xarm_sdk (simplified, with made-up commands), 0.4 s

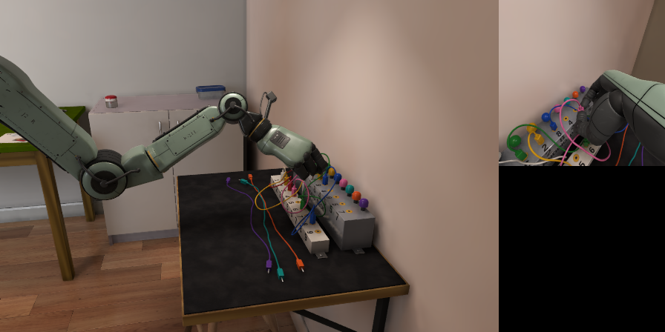R 833 -45 150, 60 18 -78, 36 -93 6, 0, tips 22 42 128, 24 68 131, 8 54 76, -14 52 67. Base. Camera 443 -872 529, 24 90 -38, 97 -25 0
arm.set_servo_cartesian([832.5, -44.9, 149.7, 175.8, -38.5, 23.7])
arm.set_gripper_position(0)
arm.move_thumb(22.0, 42.3, 128.4)
arm.move_index(24.4, 67.8, 131.0)
arm.move_middle(8.4, 54.1, 75.5)
arm.move_ring(-13.7, 52.0, 67.1)
base.move(0.0, 0.0, 0.0)

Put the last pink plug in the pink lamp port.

arm.set_servo_cartesian([845.2, -34.4, 149.2, 179.8, -41.8, 18.1])
arm.move_thumb(25.0, 58.3, 120.4)
arm.move_index(28.4, 50.8, 119.0)
arm.move_middle(8.4, 53.9, 75.0)
arm.move_ring(-13.7, 52.6, 66.8)
